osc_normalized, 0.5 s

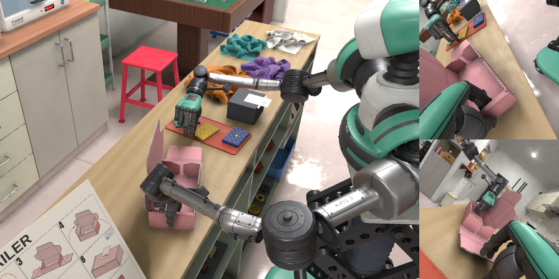R 547 -239 57, 7 50 -86, 12 85 51, 46, tips 15 -9 124, 24 51 126, 7 53 125, -10 40 67, -22 39 60. L 543 125 28, 1 15 -99, 6 99 15, 4, tips 15 -39 123, 23 -59 124, 5 -57 123, -10 -43 56, -22 -42 51. Base. Camera 410 885 873, 5 -80 -59, -99 -10 5

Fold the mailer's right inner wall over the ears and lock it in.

[0.000, 0.000, 0.000, 0.000, 0.000, 0.000, 0.27, 0.001, 0.042, 0.001, 0.000, -0.003, -0.005, 0.000, -0.006, -0.001, 0.003, 0.002, -0.007, -0.001, 0.005, -0.006, 0.000, 0.000, 0.000, 0.000, 0.000, 0.000, 1.00, 0.000, 0.000, 0.000, 0.000, 0.000, 0.000, 0.000, 0.000, 0.000, 0.000, 0.000, 0.000, 0.000, 0.000, 0.000, 0.000, 0.000, 0.000]
